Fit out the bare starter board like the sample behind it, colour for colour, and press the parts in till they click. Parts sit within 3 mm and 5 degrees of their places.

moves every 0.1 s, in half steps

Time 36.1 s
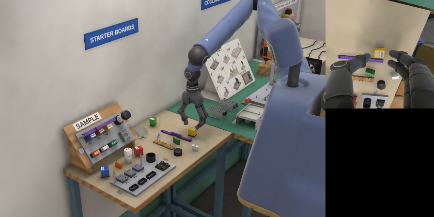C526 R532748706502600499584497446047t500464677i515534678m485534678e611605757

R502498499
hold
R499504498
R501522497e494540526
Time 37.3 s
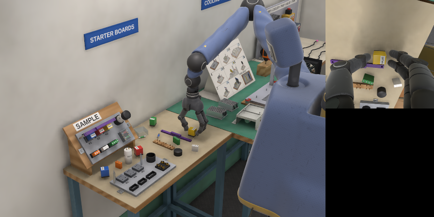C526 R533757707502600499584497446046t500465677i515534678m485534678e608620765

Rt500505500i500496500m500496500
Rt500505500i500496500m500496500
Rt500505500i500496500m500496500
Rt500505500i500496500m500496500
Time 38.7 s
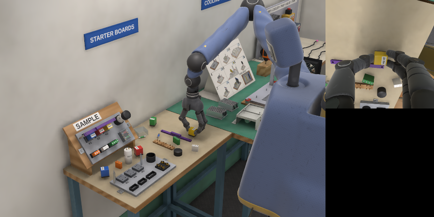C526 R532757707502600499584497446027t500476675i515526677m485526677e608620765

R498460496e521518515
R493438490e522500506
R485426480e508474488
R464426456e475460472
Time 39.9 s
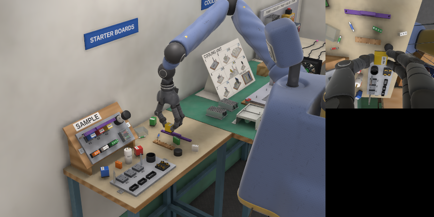C526 R500732671504600498582495442027t500476675i515526677m485526677e575607741

R418490404498504501500e411504433
R416492405498504501500e414506430
R416496405498504501500e415510427
R419504406e416518425
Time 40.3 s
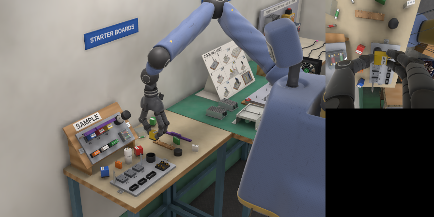C526 R483731651505600497580494440027t500476675i515526677m485526677e556607725

R422514409498502501500e419524426
R432530422498502501500
R446546438498502501500
R469564463
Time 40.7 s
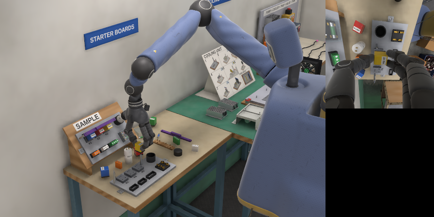C526 R469737635506600496579493439027t500476675i515526677m485526677e540613711

R486568482
R498556494
R502538499501502502500
R502518499e494510502
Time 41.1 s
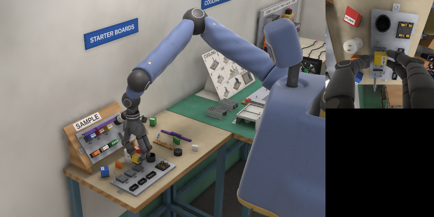C526 R467749633505600496579493439027t500476675i515526677m485526677e534621710

hold
hold
hold
hold
Rt500533484i500470488m500471488
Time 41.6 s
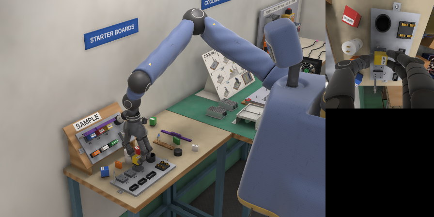C526 R467750633505600496579494438027t500476675i515526677m485526677e534621710

hold
hold
R503502497500498500500
R502508495
R500510496
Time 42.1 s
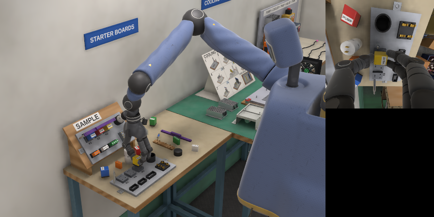C526 R467751632505600496579494439027t500476675i515526677m485526677e534621710

R501508497
R501508497
R501508497
hold
hold
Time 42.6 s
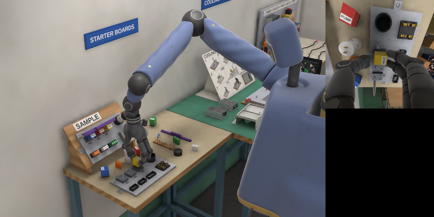C526 R467752633505600496579494439027t500476675i515526677m485526677e534622710

hold
R501512497
R501518497
R501522497
R501526497t500535483i500472490m500472490
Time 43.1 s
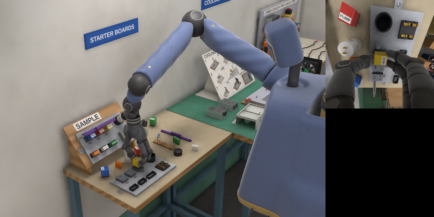C526 R467753633505600496579494439027t500476675i515526677m485526677e533623710

R501530497
R501530497
R501532497
hold
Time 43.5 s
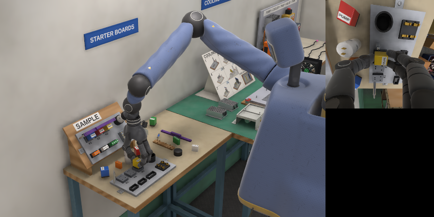C526 R467754633505600495579494439027t500477675i515527677m485527677e533624710

hold
R501516497
R501504497
R501496497
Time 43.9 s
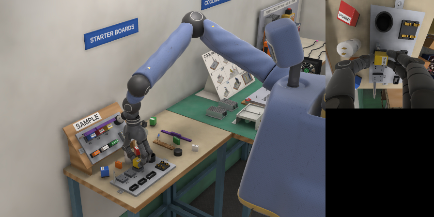C526 R467754633505600495579493439027t500477675i515527677m485527677e533624710

R501492497
R501490497
hold
R501492497
hold
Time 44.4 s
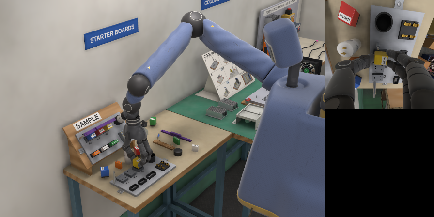C526 R467753633505600496579493439027t500477675i515527678m485527678e533624710

Rt500527488i500478492m500478492
R501496497t500509497i500492498m500492498
R501498497t500499500i500501500m500501500
Rt500498500i500502500m500502500e501498497
Rt500497500i500503500m500503500
Ri500503500m500503500
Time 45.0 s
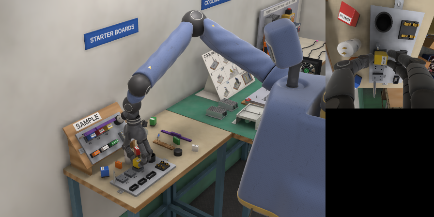C526 R467753633505600496579494439035t500473676i515530678m485530678e533623710

hold
Rt500497500i500501500m500500499
Rt500496500m500499500
R501490497
R501472497t500498501
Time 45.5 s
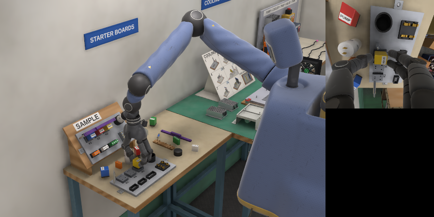C526 R467752633505600496579494439040t500469676i515531678m485531678e534623710

R501446497t500499501
R501422497
R501400502500504500500t500491500i500508500m500509500e532446498
R500386511500510500500t500486500i500513500m500514500e540438498
